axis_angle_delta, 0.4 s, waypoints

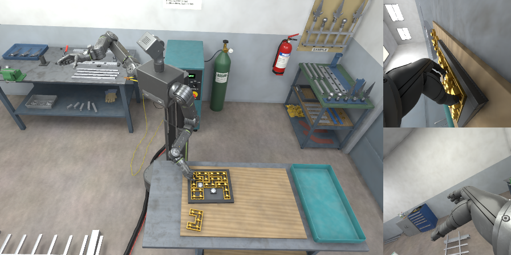R 441 -359 671, 94 24 -24, 28 -95 13, 81, tips 13 -10 103, 18 89 104, 3 90 105, -11 90 102, -24 88 86. L 248 443 45, -49 63 -61, -79 -62 -1, 36, tips 12 -6 105, 13 -70 106, 5 -38 52, -8 -36 47, -18 -35 42. Base. Camera 1022 941 1446, -58 -40 -71, -60 80 4

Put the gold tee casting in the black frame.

right position: 0.0 0.0 0.0
left position: 0.0 0.0 -0.3; rotation: -0.67 -0.74 -0.02 0.6; gripper: 2.0; thumb: 0.2 -1.8 -0.2; index: 0.1 1.6 -0.2; middle: 0.0 0.0 0.0; ring: 0.0 0.1 0.0; little: 0.0 0.0 0.0
